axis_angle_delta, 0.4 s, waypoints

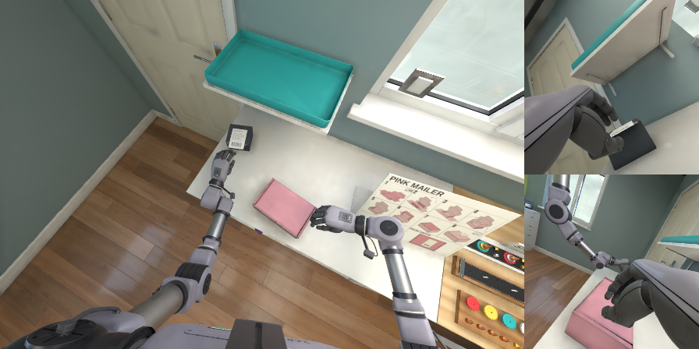R 306 -188 944, -10 43 -90, 37 85 37, 11, tips 15 34 125, 22 60 125, 5 60 125, -12 61 121, -31 62 109. L 578 190 873, 82 -20 -54, -55 1 -84, 28, tips 15 -25 124, 22 -68 125, 5 -68 126, -13 -69 121, -33 -69 109. Base. Head 7 69. Camera 216 7 1644, 36 4 -93, 12 -99 0

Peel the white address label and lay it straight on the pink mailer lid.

right position: 0.0 0.0 0.0; rotation: 0.00 -0.11 -0.99 0.1; gripper: 1.2; thumb: 0.0 0.0 0.0; index: 0.0 0.0 0.0; middle: 0.0 0.0 0.0; ring: 0.0 0.0 0.0; little: 0.0 0.0 0.0
left position: 6.7 0.0 -1.5; rotation: 0.45 -0.89 -0.03 0.5; gripper: 2.8; thumb: 0.0 0.0 0.0; index: 0.0 0.0 0.0; middle: 0.0 -0.1 0.0; ring: 0.0 0.0 0.0; little: 0.0 0.0 0.0
base: 0.0 0.0 0.0
